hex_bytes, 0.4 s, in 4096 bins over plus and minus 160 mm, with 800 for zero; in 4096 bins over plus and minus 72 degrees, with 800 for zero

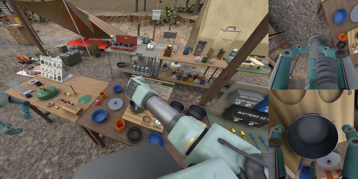R 34 648 542, 0 100 0, -94 0 -34, 142, tips 0 -90 142, 78 44 142, -78 44 142. L -401 293 148, 0 100 0, 26 0 96, 40, tips 0 28 147, 24 -14 147, -24 -14 147. Base. Head -15 42. Camera 757, 0 67 74, 100 0 0

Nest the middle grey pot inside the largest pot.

98864165780080080000080081580F7DC7F781E82A7E68208027FC800800800800B73800800800800800800800800800800800800800800
